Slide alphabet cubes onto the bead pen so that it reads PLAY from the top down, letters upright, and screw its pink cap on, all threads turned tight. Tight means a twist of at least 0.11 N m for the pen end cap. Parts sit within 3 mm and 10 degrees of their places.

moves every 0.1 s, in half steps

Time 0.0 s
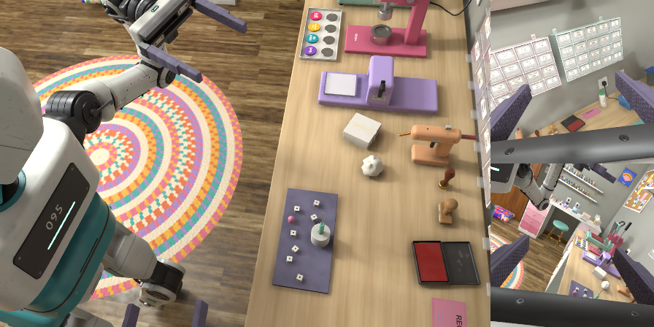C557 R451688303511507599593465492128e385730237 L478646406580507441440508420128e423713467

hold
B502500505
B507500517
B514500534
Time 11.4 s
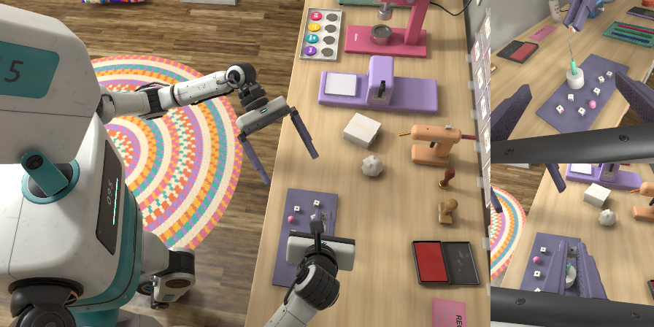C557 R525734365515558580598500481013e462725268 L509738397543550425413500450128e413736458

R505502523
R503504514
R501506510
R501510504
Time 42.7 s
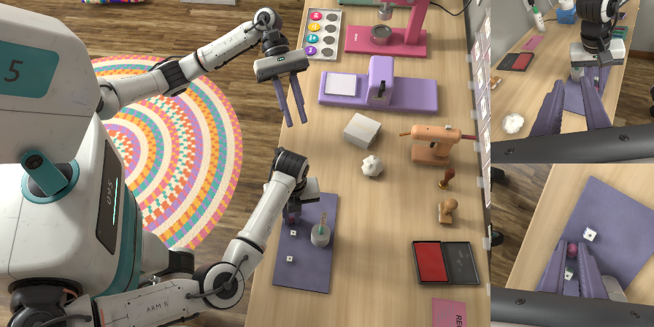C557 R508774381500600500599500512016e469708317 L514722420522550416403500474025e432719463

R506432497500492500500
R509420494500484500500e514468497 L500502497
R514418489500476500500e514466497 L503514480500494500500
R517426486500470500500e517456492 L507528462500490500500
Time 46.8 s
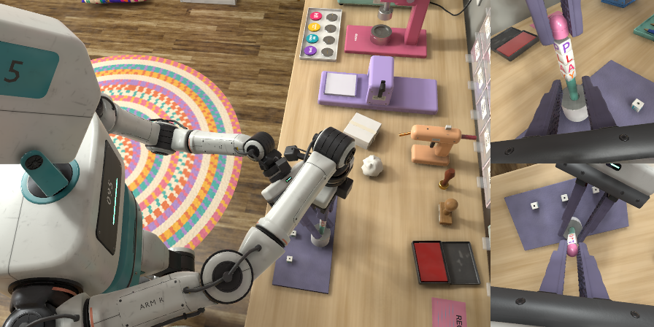C557 R527739368500600500555500584016e477683313 L528763366556552435424500434031e421747434

hold
R499500501
L499502501500500500469
R497502500
hold
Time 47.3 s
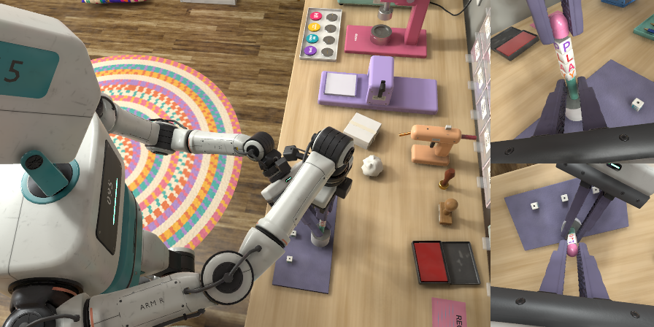C557 R526739368500600500555500584016e477683312 L527763366556552435424500435018e421747434

hold
L501500501
hold
R499500501501506501500
R499502501501546501500
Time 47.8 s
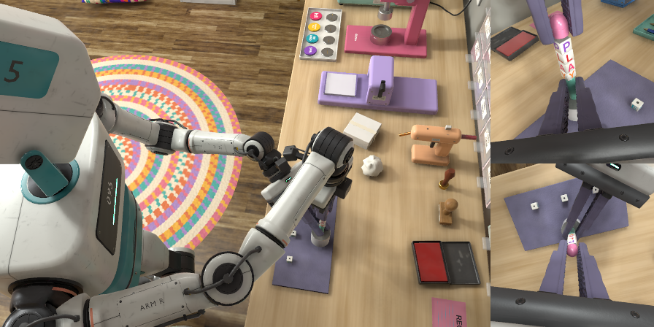C557 R526739368500600500557500583016e477684312 L527763366556552435424500435011e421747434

R499502501500586500500
R499502501500604500500
R500502500501608501500
R500502500501608501500
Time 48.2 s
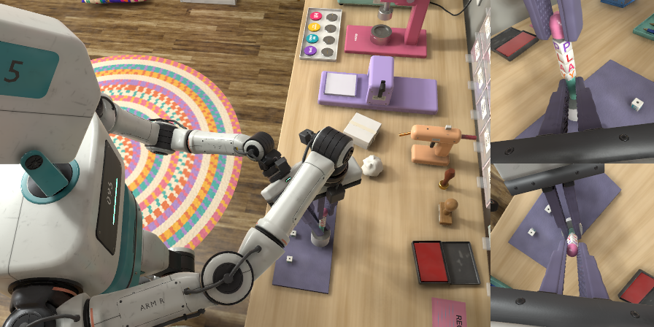C557 R526739368500600500597500524016e477684312 L527763366556551435424500435011e421747435

R500502500500608500500
R500502503500608500500
R501502501500608500500e496512504
R501502501501608499500
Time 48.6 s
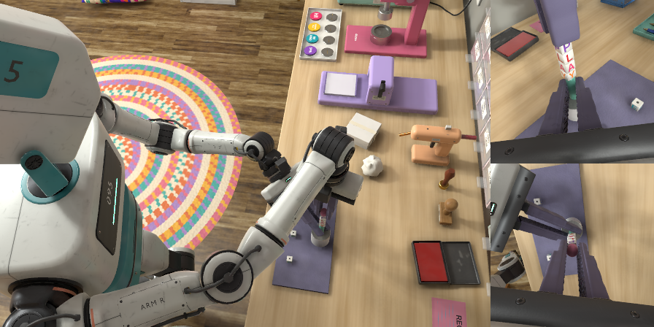C557 R526739368500600500583500445016e476685314 L527763366556551435424500435011e421747434

R500502500501608499500
R500502500500608500500
R500502500500608500500
R500502500500608500500
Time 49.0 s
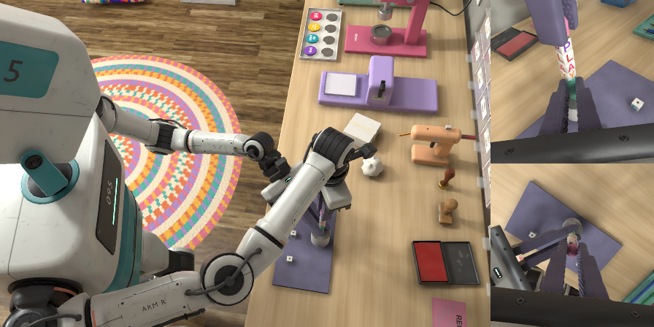C557 R526739368500600500526500403016e476687314 L527763366556551435424500435011e421747434

R500502500500608500500
R501502501500608500500
R501502501500608500500
R501502501500608500500
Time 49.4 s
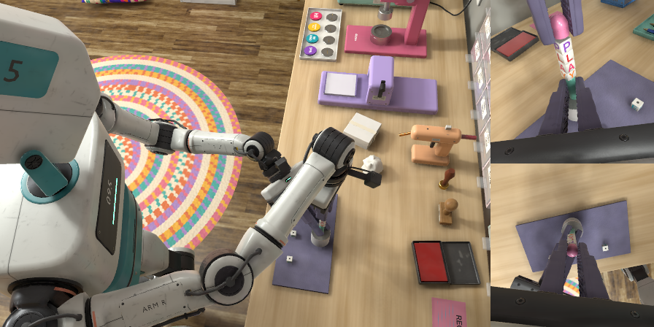C557 R526739368500600500438500421016e476687314 L527763366556551435424500435011e421747434

R500502500499608499500
R499502501499608499500
R501502501500608500500
R501502501500608500500
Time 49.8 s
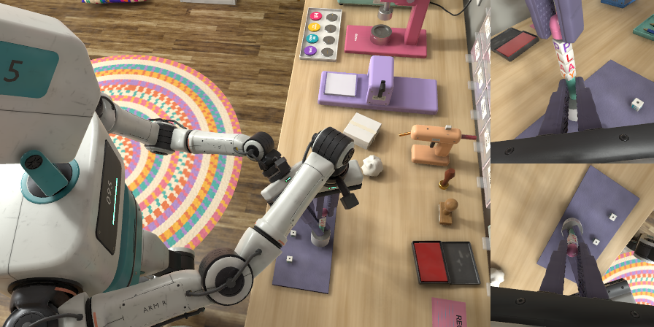C557 R526739368500600500400500492016e476688315 L527763366556551435424500435011e421747434

R501502501500602500510
R500502500499564499500
hold
R501502501501502499500
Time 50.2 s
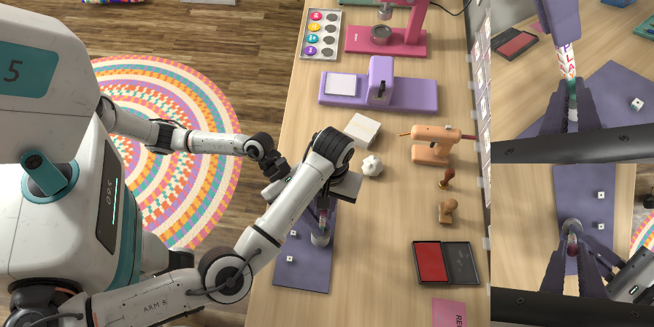C557 R526739368500600500408500540016e475689316 L527763366556551435424500435011e421747434

hold
hold
R500498500
hold
hold
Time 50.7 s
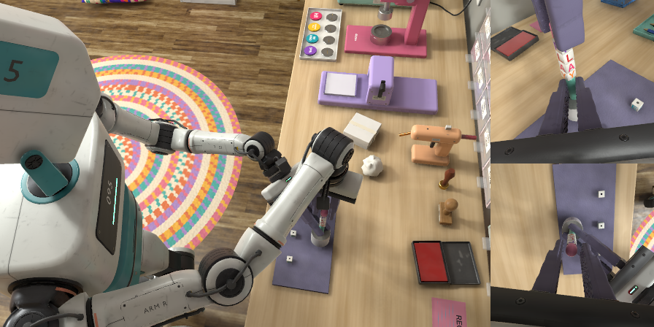C557 R526740368500600500408500540026e475690315 L527763366556551435424500435011e421747434

hold
R500500500500458500500
R500500500500414500500
R500500500500400500500
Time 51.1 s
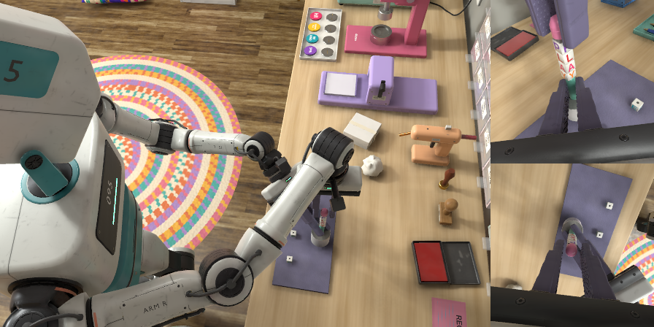C557 R526740368500600500400500499026e476689315 L527763366556552435424500435011e421747434

R500500500500400500500
R500500500500400500500
R500500500500400500500
R501500501500398500500
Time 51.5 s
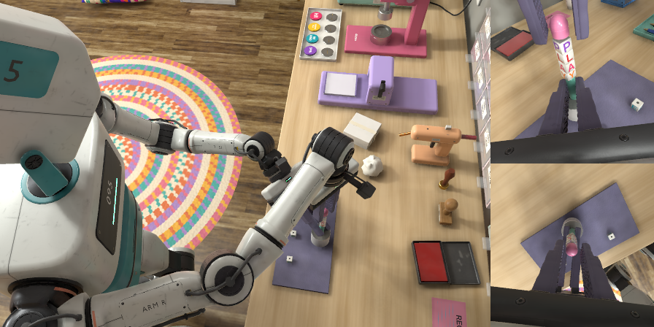C557 R526740368500600500428500430026e476687314 L527763366556552435424500435011e421747434

R501500501500398500500
R500500500501400499500
R500500500501400499500e503506497
R500500500500400500500
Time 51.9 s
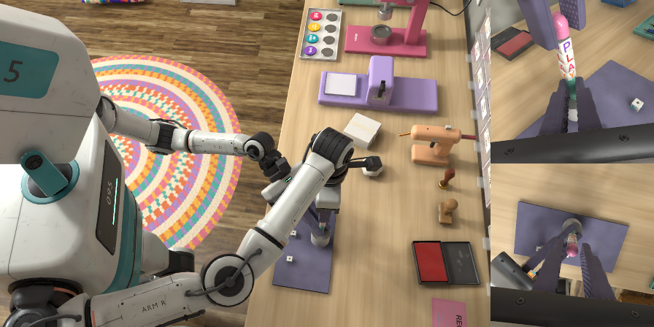C557 R526740368500600500497500400026e476686313 L527763366556552435424500435011e421747434

R499502501500400500500
R501500499500398500500
R501500499500398500500
R501500501500400500500
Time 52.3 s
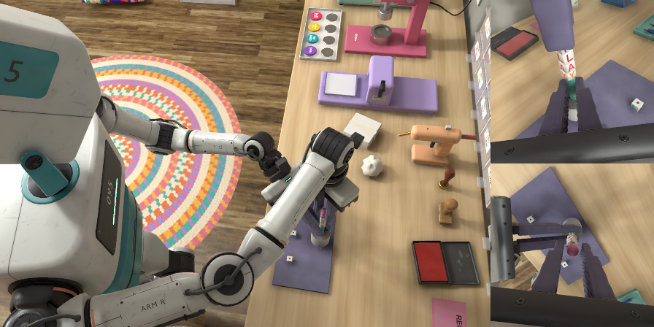C557 R526740368500600500561500421026e477685313 L527763366556552435424500435011e421747434

R500500500500400500500
R500500500500400500500
R500500500500400500500
R500500500500400500500
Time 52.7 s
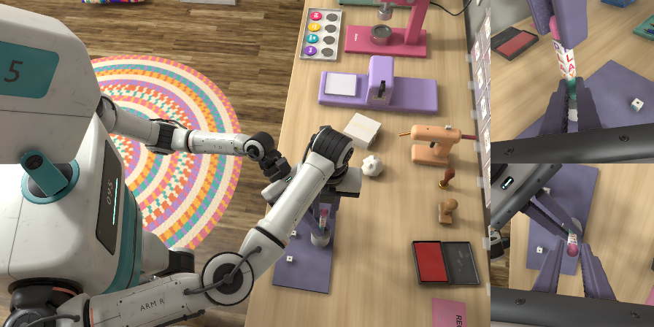C557 R526740368500600500600500494026e477684312 L527763366556552435424500435011e421747434

R499500501501398501500
R500500500500398500500
R500500500500400500500
R501500501500400500500
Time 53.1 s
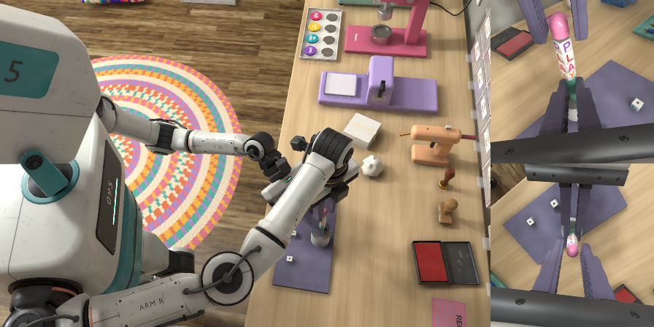C557 R526740368500600500581500558026e477683311 L527763366556552435424500435011e421747434

R500500500500400500500
R500500500500400500500e500504503
R500500500500398500500
R500500500500398500500
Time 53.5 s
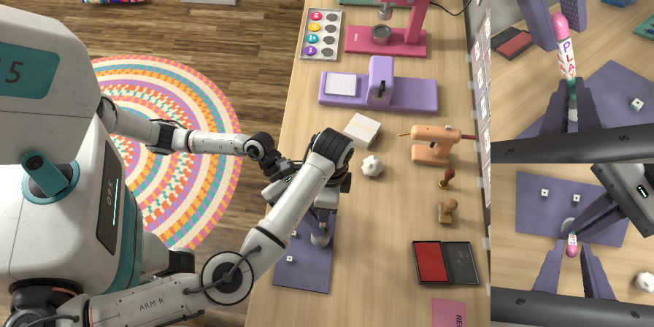C557 R526740368500600501508499600026e477683311 L527763366556551435424500435011e421747434

R501500499500406500500
R500500500500442500500
hold
hold
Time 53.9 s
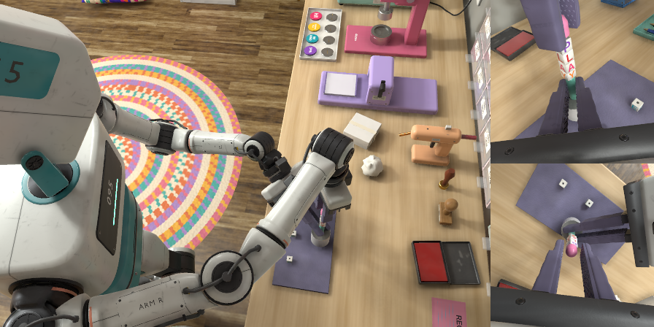C557 R526740368500600501473499596026e477682311 L527763366556551435424500435011e421747434

R500500500499500499474
hold
hold
hold
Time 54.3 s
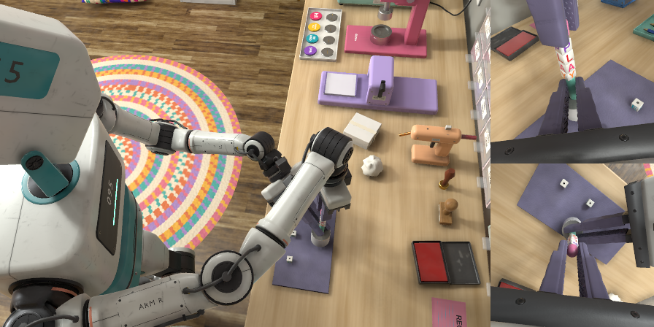C557 R526740368501600500473500596016e477682311 L527763366556551435424500435011e421747435

hold
hold
R500500500501508501500
R500500500501544501500
R500500500500580500500
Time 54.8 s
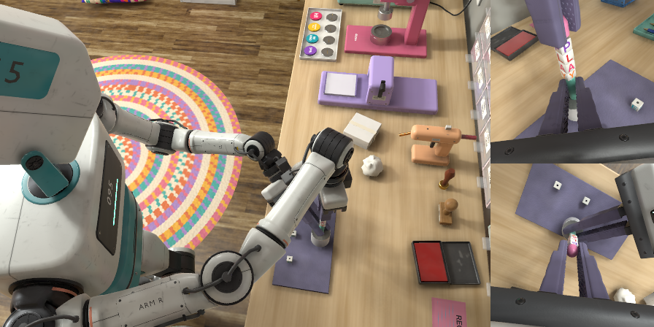C557 R526740368500600500496500600016e477682311 L527763366556552435424500435011e422747435

R500500500500596500500
R500500500501600501500
R500500500501602501500
R501500501500602500500
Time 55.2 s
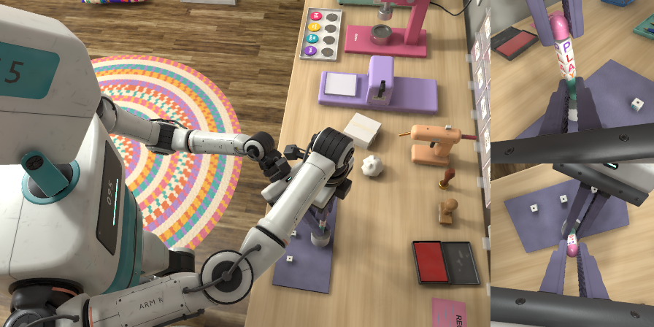C557 R526740368500600500566500575016e477682312 L527763366556552435424500435011e422747435

R501500501500600500500
R500500500500600500500
R500500500501602499500e501512496
R500500500501602499500
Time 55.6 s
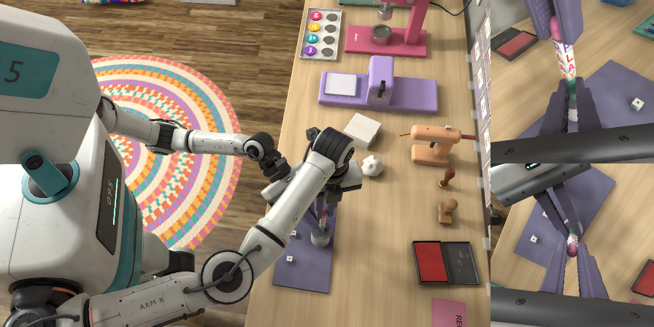C557 R526740368500600500598500517016e477683312 L527763366556551435424500435011e421747435

R500500500500600500500
R500500500500600500500
R500500500499600499500
R500500500499600499500
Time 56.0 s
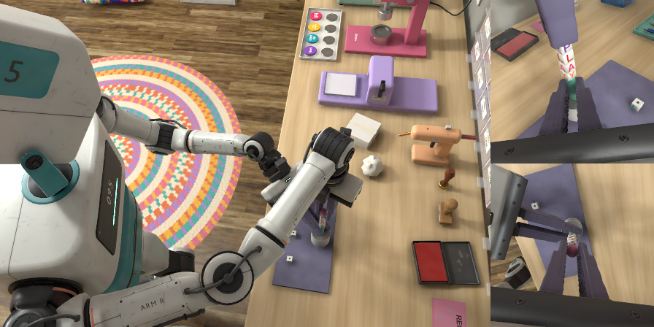C557 R526740368500600500577500437016e477684313 L527763366556551435424501435011e421747435

R500502500500602500500
R500502500500602500500
R500500500499600499500e497512503
R500500500499600499500
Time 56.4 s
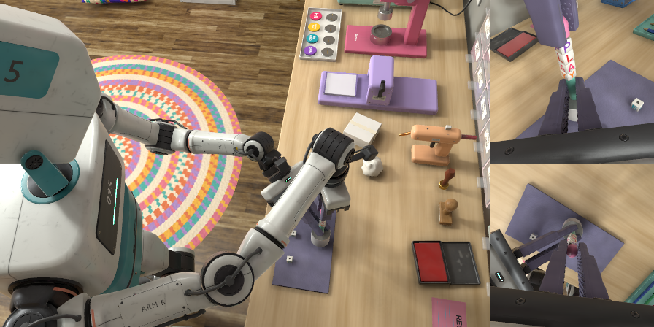C557 R526740368500600500511500401016e477686313 L527763366556551435424500435011e421747435

R500500500499602499500
R500502500500602500500
R500502500500600500500
R500500500500600500500
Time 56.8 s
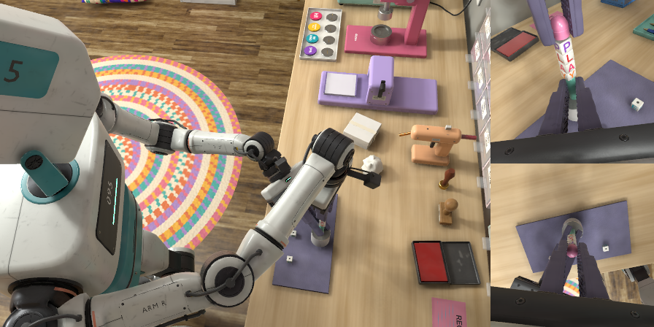C557 R526740368500600500439500421016e476687313 L527763366556551435424500435011e421747435

R499500501500600500500
R499500501500600500500
R500500503500600500500
R501500501500602500500
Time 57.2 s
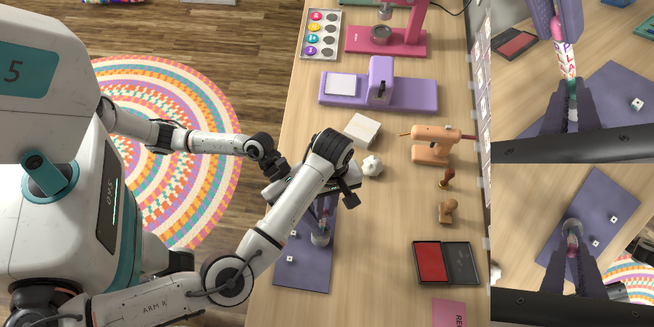C557 R526740368500600500401500486016e476688314 L527763366556551435424500435011e421747435

R501500501500602500500e496510510
R500502500500594500510
R500502500500558500500
R500500500500520500500
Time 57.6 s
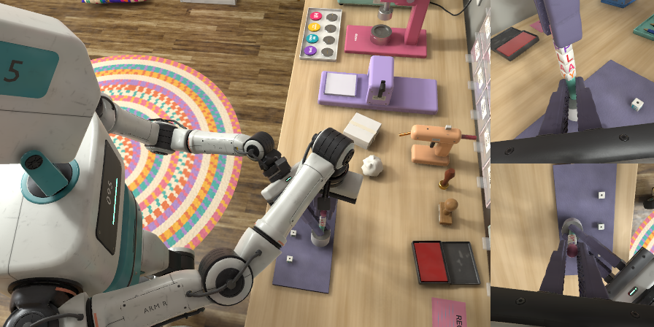C557 R526740368500600500408500540020e475690315 L527763366556551435424500435011e421747434

hold
hold
hold
R500502500500456500500
R500502500500414500500
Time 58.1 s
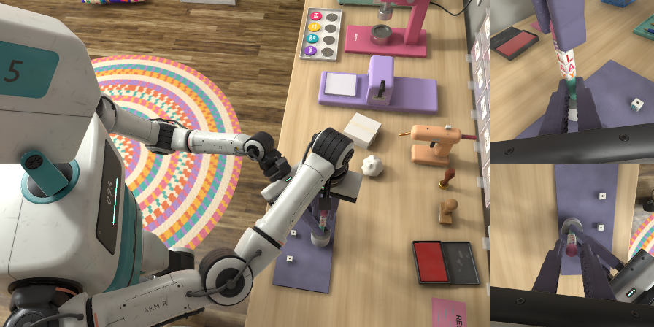C557 R526740368500600500407500536026e475689315 L527763366556552435424500435011e421747434

R503500500500400500500
R501498501500400500500
R499498501500400500500
R500500500501400499500
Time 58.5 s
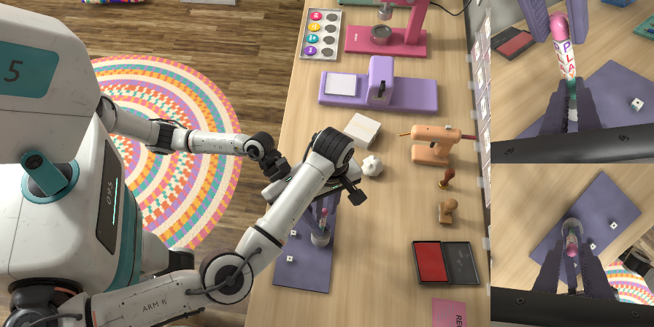C557 R526740368500600500412500453026e476687314 L527763366556552435424500435011e421747434

R500500500501398499500
R500500500500398500500
R501500499500400500500
R500500500500400500500
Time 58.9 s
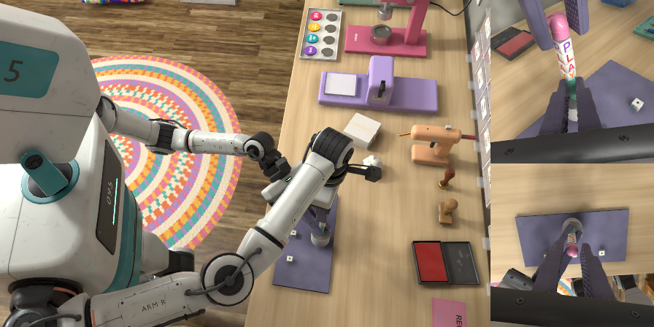C557 R526740368500600500469500405026e476686313 L527763366556551435424500435011e421747434

R500500500500400500500e500500500
R501500501500400500500
R500500500500400500500
R500500500500398500500
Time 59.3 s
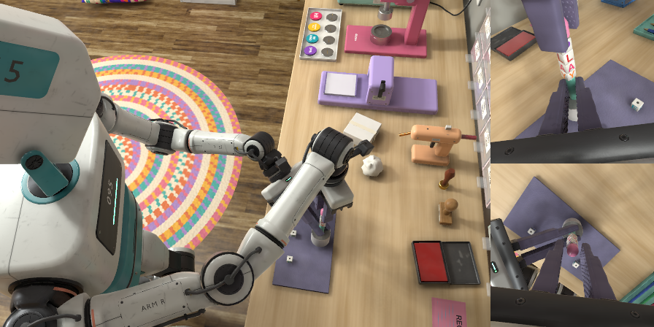C557 R526740368500600500544500410026e477685313 L527763366556551435424500435011e421747434

R500500500500398500500
R500500500500400500500
R500500500501400501500
R500500500500400500500
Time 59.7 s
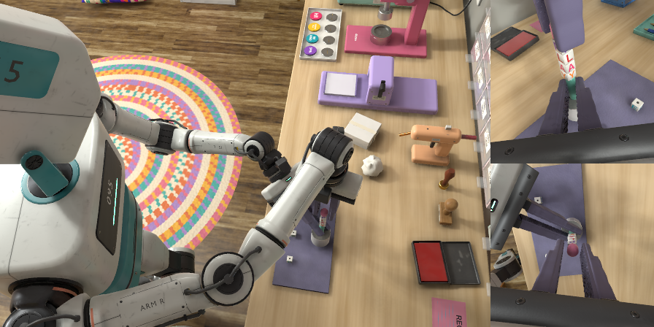C557 R526740368500600500594500466026e477684312 L527763366556552435424500435011e421747434

R500500500500400500500
R500500500500398500500
R501500501500398500500
R501500501500400500500e499500501
